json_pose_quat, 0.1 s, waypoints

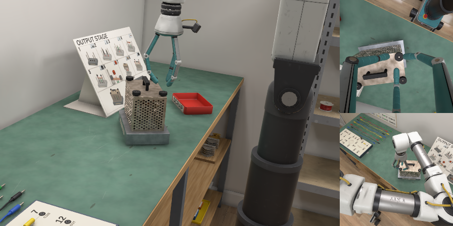R 377 -233 208, 0 0 -100, 13 99 0, 37, tips 0 -25 200, 21 13 200, -21 13 200. Base. Camera 8 906 560, 27 -89 -36, -94 -32 9
{"arm": {"position": [0.377, -0.233, 0.208], "rotation": [0.001, 0.065, 0.998, -0.001], "gripper": 0.037, "thumb": [0.000, -0.025, 0.200], "index": [0.021, 0.013, 0.200], "middle": [-0.021, 0.013, 0.200]}, "base": [0.000, 0.000, 0.000]}

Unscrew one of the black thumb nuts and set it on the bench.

{"arm": {"position": [0.376, -0.229, 0.186], "rotation": [0.000, 0.063, 0.998, 0.000], "gripper": 0.036, "thumb": [0.000, -0.024, 0.200], "index": [0.022, 0.012, 0.200], "middle": [-0.022, 0.012, 0.200]}}
